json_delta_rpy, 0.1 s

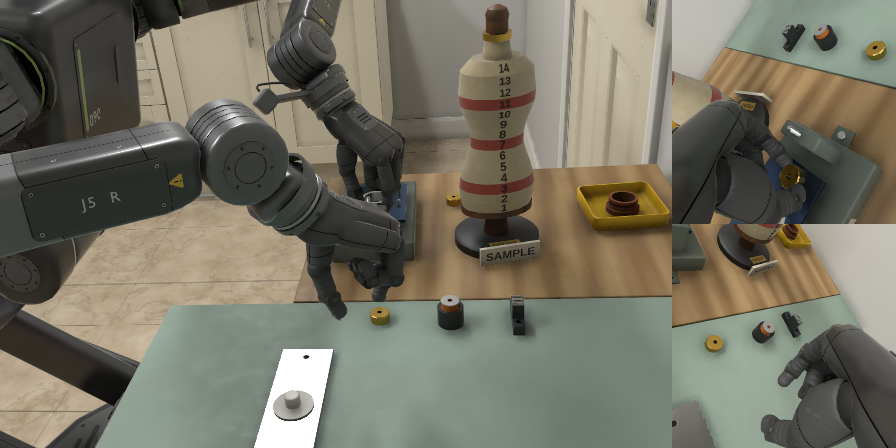R 473 -324 103, 0 0 -100, 82 57 0, 17, tips 15 24 124, 15 70 126, 7 43 74, -10 41 66, -22 39 60. L 465 -45 59, 0 1 -100, -87 49 0, 9, tips 16 -30 124, 15 -63 126, 6 -44 67, -10 -40 60, -21 -40 54. Base. Camera 559 -919 518, -15 86 -48, 99 11 -10

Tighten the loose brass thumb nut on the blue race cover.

{"left": {"rotation": {"roll": -0.1, "pitch": -0.1, "yaw": -4.7}, "grip": 0.00, "thumb": {"thumb_x": 0.2, "thumb_y": 5.4, "thumb_z": 1.5}, "index": {"index_x": -0.2, "index_y": -4.8, "index_z": 1.7}, "middle": {"middle_x": 0.0, "middle_y": -0.1, "middle_z": 1.8}}}
